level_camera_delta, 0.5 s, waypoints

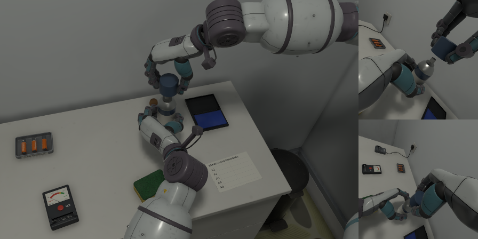R 26 715 689, 0 100 0, -94 1 35, 44, tips 21 21 153, 30 86 154, 5 85 154. L 32 845 692, 28 42 86, 95 0 -31, 42, tips 23 -28 153, 30 -89 154, 6 -92 154. Camera 988, 6 78 62, 100 -8 0

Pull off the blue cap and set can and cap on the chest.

R481498501500500500485t501529494i499482495m501491497 L500506500500500500485t501473493i500518496m500507499
